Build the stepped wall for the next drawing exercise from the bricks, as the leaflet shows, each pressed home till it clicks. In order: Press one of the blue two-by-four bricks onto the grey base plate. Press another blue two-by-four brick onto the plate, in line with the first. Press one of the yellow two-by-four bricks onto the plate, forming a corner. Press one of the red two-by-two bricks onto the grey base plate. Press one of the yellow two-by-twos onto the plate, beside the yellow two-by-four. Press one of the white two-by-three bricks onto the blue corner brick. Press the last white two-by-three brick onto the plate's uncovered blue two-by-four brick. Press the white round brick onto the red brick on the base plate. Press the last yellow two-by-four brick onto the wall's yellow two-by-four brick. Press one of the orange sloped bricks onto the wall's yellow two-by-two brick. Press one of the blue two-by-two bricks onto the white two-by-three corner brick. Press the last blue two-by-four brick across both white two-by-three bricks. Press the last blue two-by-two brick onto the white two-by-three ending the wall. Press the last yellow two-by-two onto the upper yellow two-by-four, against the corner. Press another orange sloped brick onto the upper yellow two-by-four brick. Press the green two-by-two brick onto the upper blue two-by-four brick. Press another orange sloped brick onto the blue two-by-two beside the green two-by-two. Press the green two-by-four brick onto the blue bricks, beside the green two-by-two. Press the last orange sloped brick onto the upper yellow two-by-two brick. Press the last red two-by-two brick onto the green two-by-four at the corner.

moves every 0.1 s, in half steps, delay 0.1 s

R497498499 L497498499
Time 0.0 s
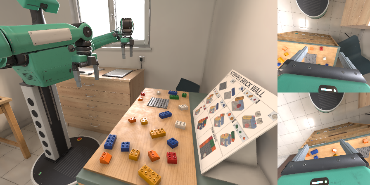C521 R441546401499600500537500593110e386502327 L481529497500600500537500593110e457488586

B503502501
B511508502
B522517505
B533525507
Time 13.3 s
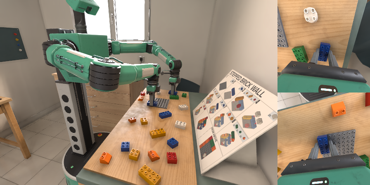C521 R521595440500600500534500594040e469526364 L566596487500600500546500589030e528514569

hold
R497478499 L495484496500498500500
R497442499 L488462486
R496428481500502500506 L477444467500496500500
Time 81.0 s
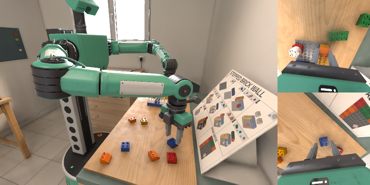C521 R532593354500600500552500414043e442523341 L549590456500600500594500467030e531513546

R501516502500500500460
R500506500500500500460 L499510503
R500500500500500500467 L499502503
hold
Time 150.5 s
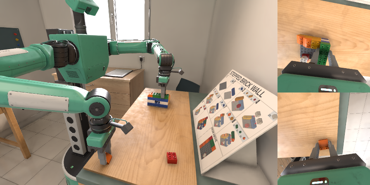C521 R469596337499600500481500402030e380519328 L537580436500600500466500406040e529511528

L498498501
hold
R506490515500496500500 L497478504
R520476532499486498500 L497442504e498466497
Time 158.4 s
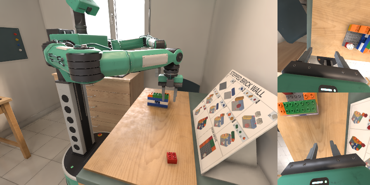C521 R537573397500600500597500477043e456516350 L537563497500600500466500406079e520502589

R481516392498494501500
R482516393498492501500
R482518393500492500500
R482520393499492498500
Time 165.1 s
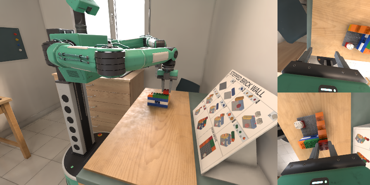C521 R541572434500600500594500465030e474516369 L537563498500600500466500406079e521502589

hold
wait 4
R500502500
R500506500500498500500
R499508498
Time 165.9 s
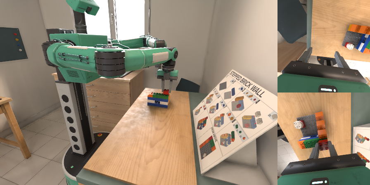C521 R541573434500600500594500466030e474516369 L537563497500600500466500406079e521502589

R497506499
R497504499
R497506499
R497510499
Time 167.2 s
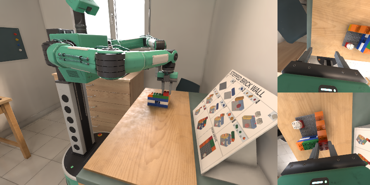C521 R541575434500600500594500466030e474517369 L537563497500600500466500406079e521502589

hold
R497500499500500500510
R497500499500500500507
hold
hold
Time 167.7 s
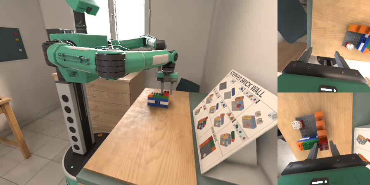C521 R541576434500600500594500466037e474517369 L537563497500600500466500406079e521502589

R497482499
R497456499e504474503
R485442490500500500506
R465444474
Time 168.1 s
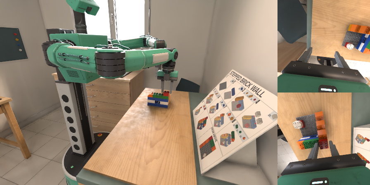C521 R541570434500600500594500466037e474513368 L537563497500600500466500406079e521502589

R444458458
R432468444
R425478436
R423484436
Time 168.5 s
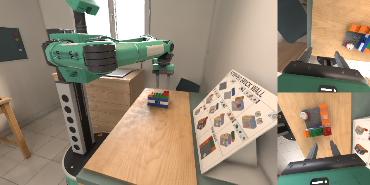C521 R532563426500600500594500466043e466510360 L537563498500600500466500406079e521502589

R421490437500500500536
R422496438
R432504444
R449514458
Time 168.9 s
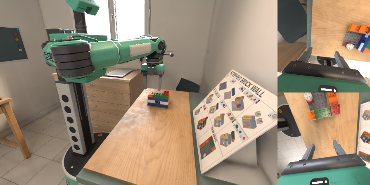C521 R514561411501600500594500466079e447511344 L537563497500600500466500406079e521502589

R467516475
R485510490
hold
hold
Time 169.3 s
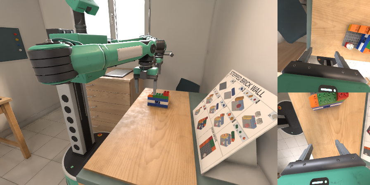C521 R509563407500600500594500466079e443512341 L537563497500600500466500406079e521502589

hold
hold
hold
R499498503
hold
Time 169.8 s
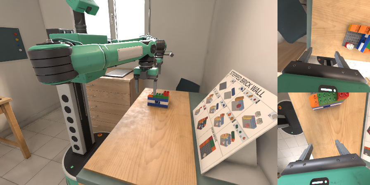C521 R509563407500600500594500466079e443512341 L537563497500600500466500406079e521502589

hold
hold
hold
hold
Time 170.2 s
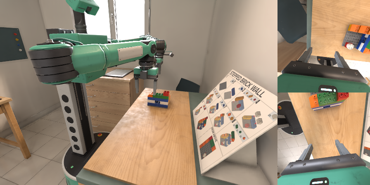C521 R509563407500600500594500466079e443512341 L537563497500600500466500406079e521502589

hold
hold
hold
hold
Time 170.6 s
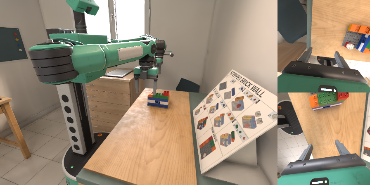C521 R509563407500600500594500466079e443512341 L537563497500600500466500406079e521502589

done
